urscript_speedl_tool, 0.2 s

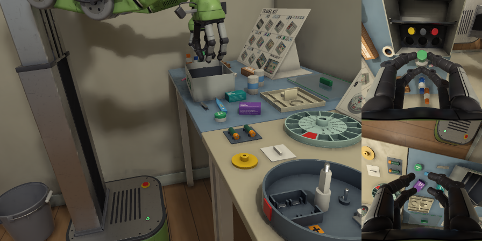R 69 149 752, 0 100 0, -37 0 93, 24, tips 18 -20 147, 18 20 147, -18 20 147, -18 -19 146. L 69 211 1171, 1 100 3, -100 1 -8, 17, tips 18 16 146, 18 -16 146, -18 -5 146, -18 6 146. Base. Camera 1147, -4 41 91, 99 11 0

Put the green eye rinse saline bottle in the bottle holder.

speedl(in_tool([0.000, 0.000, 0.000, 0.00, 0.00, 0.00]), a=5) # right
rq_move(205) # right
set_thumb([0.000, 0.000, 0.000]) # right
set_index([0.000, 0.000, 0.000]) # right
set_middle([0.000, 0.000, 0.000]) # right
set_ring([0.000, 0.000, 0.000]) # right
speedl(in_tool([0.003, 0.000, 0.005, 0.00, 0.12, 0.02]), a=5) # left
rq_move(251) # left
set_thumb([0.000, 0.000, 0.000]) # left
set_index([0.000, 0.000, 0.000]) # left
set_middle([0.000, 0.000, 0.000]) # left
set_ring([0.000, 0.000, 0.000]) # left
set_base([0.000, 0.000, 0.00])
